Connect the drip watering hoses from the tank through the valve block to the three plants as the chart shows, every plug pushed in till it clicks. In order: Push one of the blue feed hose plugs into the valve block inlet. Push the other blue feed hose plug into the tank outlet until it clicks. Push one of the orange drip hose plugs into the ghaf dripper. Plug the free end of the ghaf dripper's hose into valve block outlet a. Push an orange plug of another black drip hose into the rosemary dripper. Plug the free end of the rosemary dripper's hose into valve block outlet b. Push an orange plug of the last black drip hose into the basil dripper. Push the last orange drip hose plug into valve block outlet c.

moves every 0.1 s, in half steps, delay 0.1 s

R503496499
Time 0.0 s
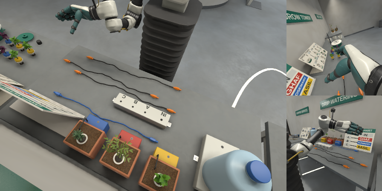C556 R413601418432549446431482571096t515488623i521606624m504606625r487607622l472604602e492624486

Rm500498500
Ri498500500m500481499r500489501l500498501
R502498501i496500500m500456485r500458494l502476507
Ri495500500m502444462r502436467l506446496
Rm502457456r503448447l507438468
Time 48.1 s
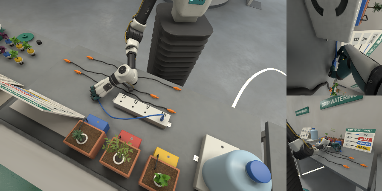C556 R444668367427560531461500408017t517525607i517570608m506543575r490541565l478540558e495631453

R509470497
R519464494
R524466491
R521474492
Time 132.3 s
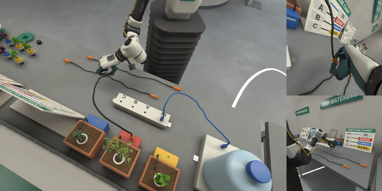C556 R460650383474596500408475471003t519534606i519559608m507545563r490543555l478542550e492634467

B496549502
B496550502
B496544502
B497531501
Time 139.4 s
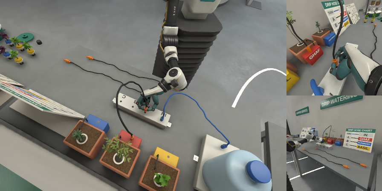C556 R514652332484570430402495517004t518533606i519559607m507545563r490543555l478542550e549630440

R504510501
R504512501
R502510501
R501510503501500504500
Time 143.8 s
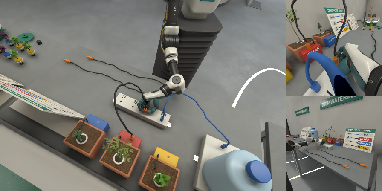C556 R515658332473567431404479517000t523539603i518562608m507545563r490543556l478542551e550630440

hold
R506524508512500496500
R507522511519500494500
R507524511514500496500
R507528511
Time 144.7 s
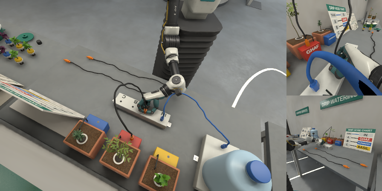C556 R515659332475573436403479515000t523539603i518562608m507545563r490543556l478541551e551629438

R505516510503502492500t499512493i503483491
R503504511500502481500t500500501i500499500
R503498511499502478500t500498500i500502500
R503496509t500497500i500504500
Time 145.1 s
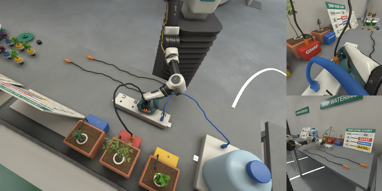C556 R515659332478575437402485516001t524538604i518562608m507545563r490543556l478541551e551629438

R503492509t497491500i499507499m500499503r500499502l500500501
R504486514498500499500t495489501i499507499m500499507r500498504l500500503
R504480520t494490502i499503500m500498507r500499503l501499503
R505476529t496496502m500499507r500499507l501498505
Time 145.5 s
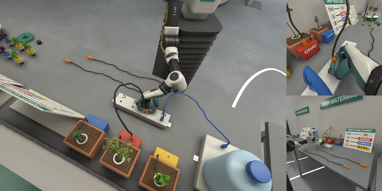C556 R515658334482575437402490516012t521530605i517569608m507544566r490542558l478541552e550630440

R509466537m500500505r500499505l501499503
R509456543r500499505l500500503
R507462536l500500502
R504480518
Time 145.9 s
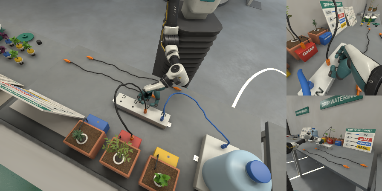C556 R516652341482575436402491516016t517525607i517569608m507543573r490540564l478540557e552633446

Rm500500501
Rl500500501
hold
hold
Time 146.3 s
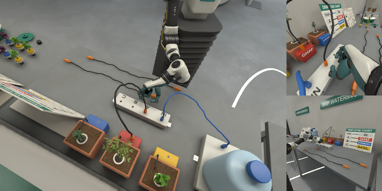C556 R517650343482575437402490516016t517525607i517569608m507544574r490540566l478540558e552633448

Rl501499501 B500500499
B503499491
B508497476
B514495458
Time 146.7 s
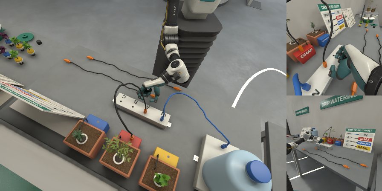C556 R514649344481575437402490518016t517526607i517569608m507544574r490540566l479539560e552633448

B518493444
B521492436
B522491432
B521491433
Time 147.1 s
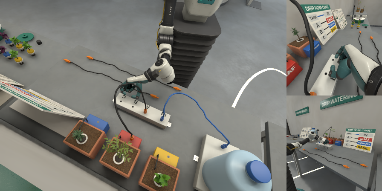C556 R489650351471575441406490534016t517526607i517569608m507544574r490540566l479539560e544633447

B519492439
B515494452
B511496467
B505498485
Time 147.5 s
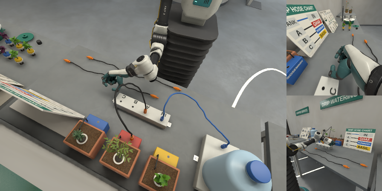C556 R466650361462575446413491549016t517526607i517569608m507544574r490540566l479539560e535633448

hold
R503496503
hold
hold
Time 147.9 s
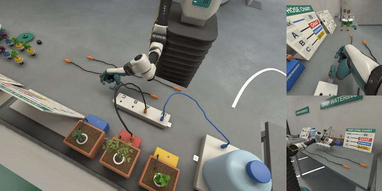C556 R464650363461575447414490550016t517526607i517569608m507544574r490540566l479539560e534633448

hold
hold
hold
hold
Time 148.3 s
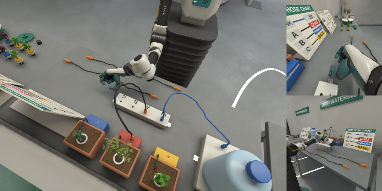C556 R464650362461575447414490550016t517526607i517569608m507544574r490540566l479539560e534633448

R484496516512490502500
R464496532525480506500
R447498546535472508500
R439498549540470507500
R439498551542468507500
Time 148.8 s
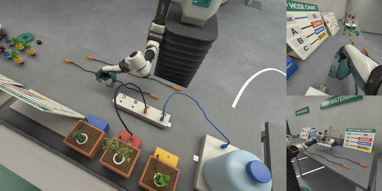C556 R457650368464582455409480536016t517526607i517569608m507544574r490540566l479539560e528634453

R439498551541466509500
R439498551543466510500
R439498551543468510500
R439498551543468510500
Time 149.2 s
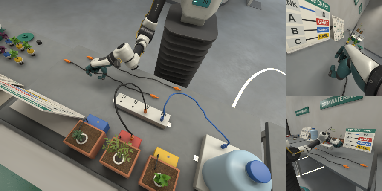C556 R443651380468591473405468505016t517526607i517569608m507544574r490540566l479539560e513633464

R439500551542468507500
R438500553543466510500
R438500553541466511500
R441502552541464511500
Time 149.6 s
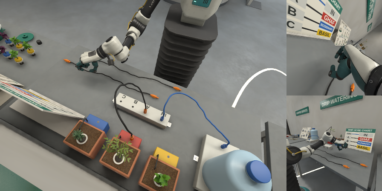C556 R429652391465594494411465472016t517526607i517569608m507544574r490540566l479539560e499628475

R441500552541464511500
R440502554541464511500
R440502554540466513500
R440502554540466513500
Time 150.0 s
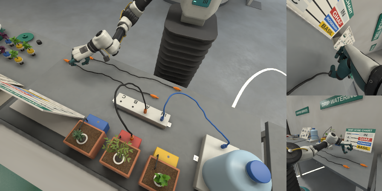C556 R416653403457589512425471440016t517526607i517569608m507544574r490540566l479539560e486619487

R443502553538464513500
R443504551538464513500
R446506548538466513500
R453510541533472509500
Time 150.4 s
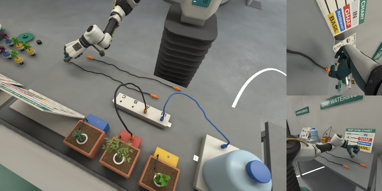C556 R402654415444579523446486417016t517526607i517569608m507544574r490540566l479539560e477607496

R461518536525478508500
R477526524515488505500
R495528509
R503516499
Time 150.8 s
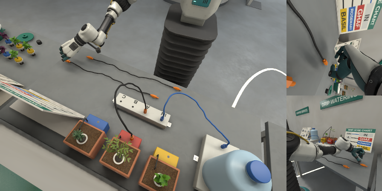C556 R393658422435571528461500408016t517526607i517569608m507544574r490540566l479539560e475604497

hold
hold
hold
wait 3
R488508504500498500500t500502499i501497499
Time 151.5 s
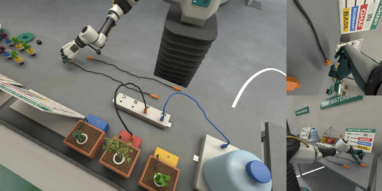C556 R393660422435571528461500408016t517526607i517569608m507544574r490540566l479539560e476606496

R478522510t500507498i501493497m500500498r500500498l500501498
R478532510t500503499i501496499m500500499r499500500l500500499
R488532504t500508497i501493497m500500497r500500498l500500498
R496524501t500497501i500503502m500500501r500500501l500500501
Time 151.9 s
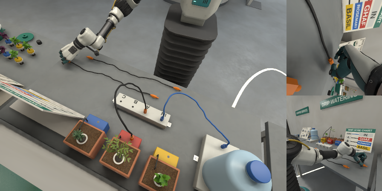C556 R389666424435571527462500408009t517530605i518564606m507544573r490540565l479539558e477609493

R502514501
R504506501i499505502r500500502
hold
hold
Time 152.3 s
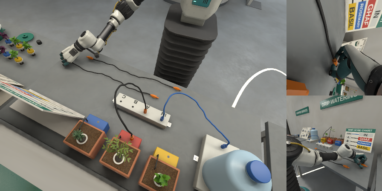C556 R389669424435571527462500408012t517528606i518566607m507543574r490540566l479539559e479612491

hold
Rt500504501i500496501
hold
Ri501495500
Rt501503500i501495500
Ri501495500
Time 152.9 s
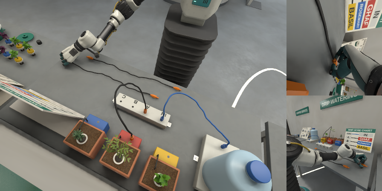C556 R389669423435571527462500408007t517531607i518563608m507543574r490540566l479539559e479612491

Rt501499500i500499500
Rt501504497i501494497m500500499r500500498l500500499
Rt501512493i502488492m500500497r500500497l500500497
Rt502517491i503483490l501500497
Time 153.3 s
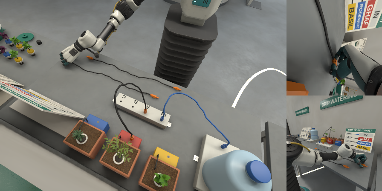C556 R389669423435571527462500408006t517531606i518562608m507543574r490540566l479539559e479612491

R502498501t502515492i503485491m500500497r500500497
R502494501t502516493i503484492m500500497r500500497l501501498
R504488501m500500497l500500498
R502474501m500500497r500500497l500500498
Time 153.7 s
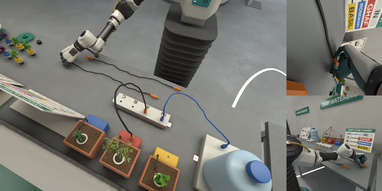C556 R389669424435571527462500408002t518534605i520560607m507544570r490540562l479540556e479611491

R501458498t501512494i502487493m500500497r500500497l500500498
R503448497496504499500t501507496i502491495m500500497l500501498
R506436494487508494500t500506497i501492496m500500497r500501497l500501498
R507440492482510490500m500500497l500501498
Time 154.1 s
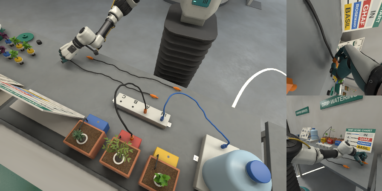C556 R389662423435571527461499408002t518534606i518559608m507544566r490540559l479540553e476606495

R507454492485510489500i501492496m500501498
R506474496490508492500r499501499l500501499
Rm500501499
Rr499502499
